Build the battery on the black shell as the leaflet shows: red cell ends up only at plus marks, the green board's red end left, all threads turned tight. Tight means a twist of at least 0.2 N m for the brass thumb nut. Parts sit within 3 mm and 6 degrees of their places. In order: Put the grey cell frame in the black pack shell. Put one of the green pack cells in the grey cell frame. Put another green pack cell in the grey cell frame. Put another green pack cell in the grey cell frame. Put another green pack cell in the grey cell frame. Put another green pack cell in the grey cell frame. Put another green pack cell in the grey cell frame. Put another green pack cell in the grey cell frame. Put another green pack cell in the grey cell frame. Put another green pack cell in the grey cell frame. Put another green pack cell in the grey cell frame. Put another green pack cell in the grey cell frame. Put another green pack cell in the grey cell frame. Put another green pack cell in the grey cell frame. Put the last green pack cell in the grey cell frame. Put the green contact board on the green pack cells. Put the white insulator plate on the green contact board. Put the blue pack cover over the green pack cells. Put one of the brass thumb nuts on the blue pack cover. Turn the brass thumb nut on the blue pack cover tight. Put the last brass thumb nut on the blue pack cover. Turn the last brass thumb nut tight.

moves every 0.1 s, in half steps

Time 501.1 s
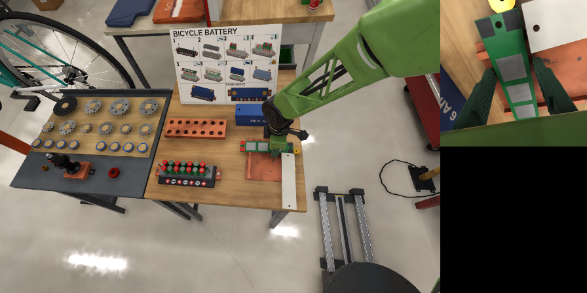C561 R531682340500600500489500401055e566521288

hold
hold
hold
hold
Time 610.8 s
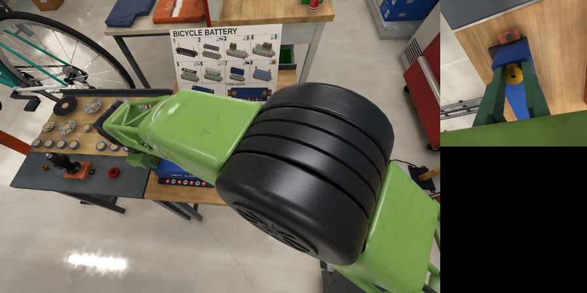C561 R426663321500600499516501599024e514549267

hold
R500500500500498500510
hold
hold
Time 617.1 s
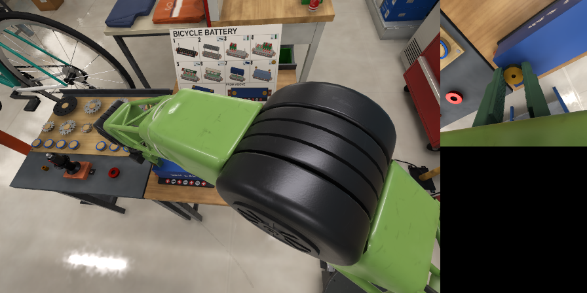C561 R426663321500600500587500450024e514548267

R500500500500580500500
R500500500500580500500
R500500500500580500500
R500500500500580500500
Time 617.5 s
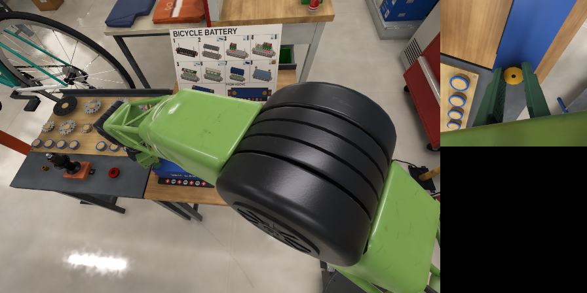C561 R426663321500600500550500413024e514548267

R500500500500582500500
R500500500501582498500
R500500500501580498500
R500500500500580500500
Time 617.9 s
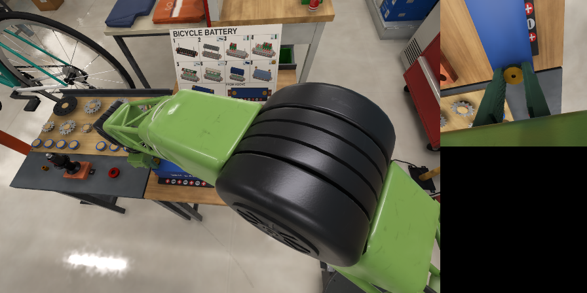C561 R426663321500600500484500401024e514548267

R500500500500580500500
R500500500500580500500
R500500500500580500500
R500500500501580498500
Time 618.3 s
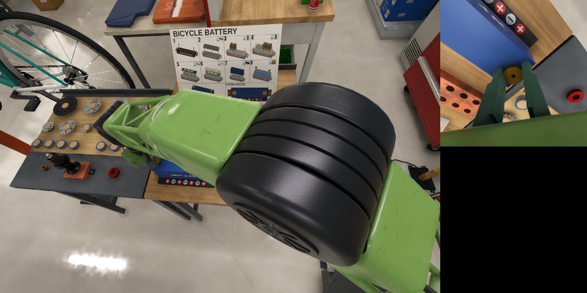C561 R426663321500600500431500428024e514548267

R500500500501582498500
R500500500500582500500
R500500500503580499500
R500500500501580498500
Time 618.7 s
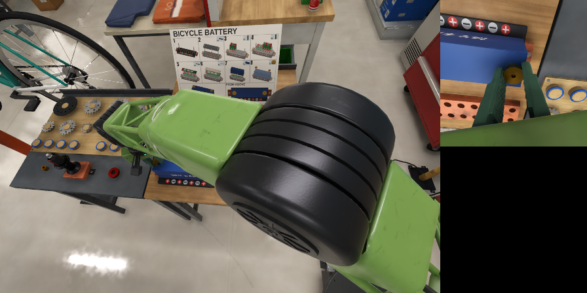C561 R426663321500600500404500473024e514548266

R500500500500580500500
R500500500500580500500
R500500500500580500500
R500500500500580500500
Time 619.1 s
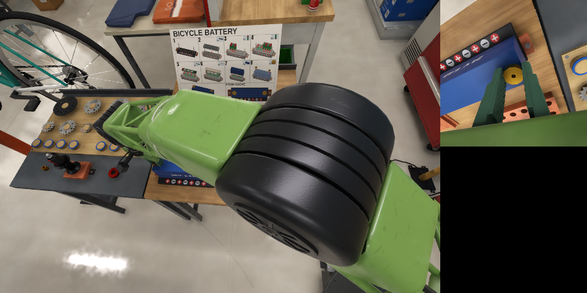C561 R426663321500600500408500539024e514548267

R500500500500580500500
R500500500501582498500
R500500500501582498500
R500500500500580500500
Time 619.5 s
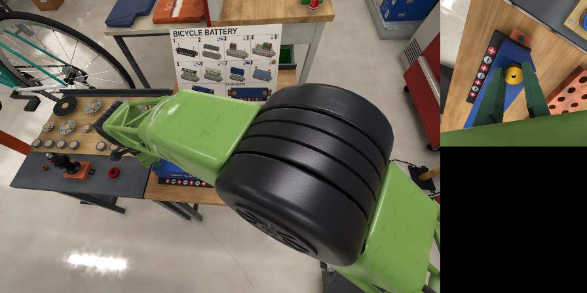C561 R426663321501600500447501585024e513549267

R500500500500580500500
R500500500500580500500
R500500500500580500500
R500500500501560498500
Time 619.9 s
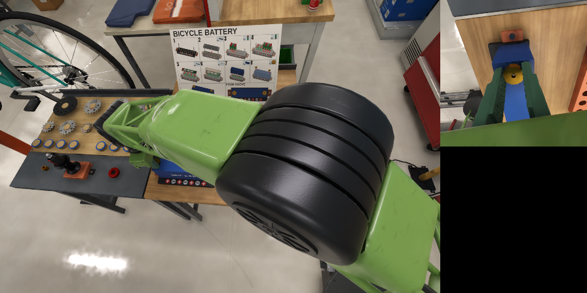C561 R426663321500600499496501600024e514549267

R500500500501528498500
hold
hold
R500500500500500500510
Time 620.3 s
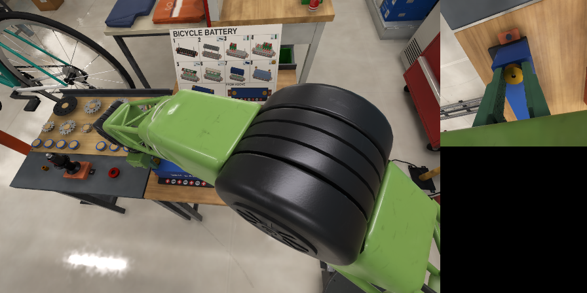C561 R426663321501600499516500599024e513549267

hold
hold
hold
R500500500500490500500
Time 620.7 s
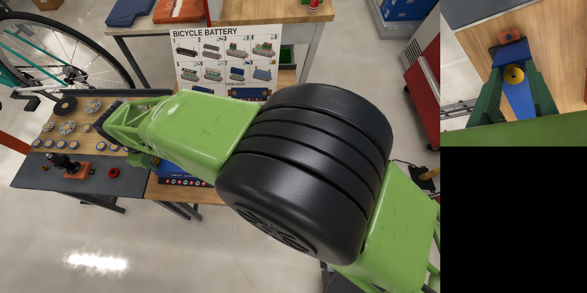C561 R426663321501600499516501599034e513549267

R500500500500460500500
R500500500500432500500
R500500500500420500500
R500500500500418500500
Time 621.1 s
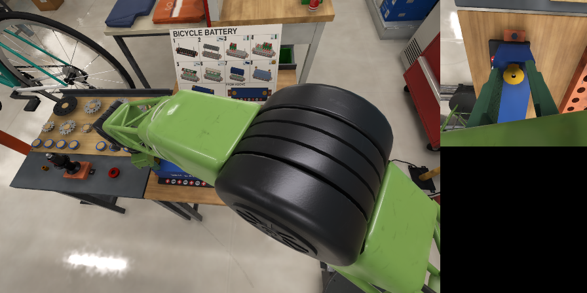C561 R426663321501600500474500596034e513549267

R500500500500420500500
R500500500500420500500
R500500500500420500500
R500500500499420502500
